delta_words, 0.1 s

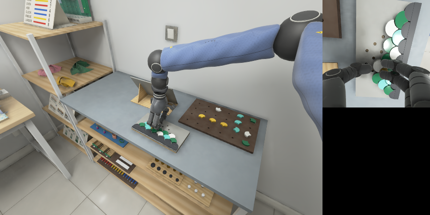R -12 592 599, -2 100 -2, -53 -3 -85, 19, tips 0 -22 158, 15 20 160, -15 19 160. Camera 630, 0 62 78, 100 0 0

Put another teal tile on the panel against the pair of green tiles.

R right 30 up 10 away 2 ccw 1 open 3t500499500i500502500m500502500
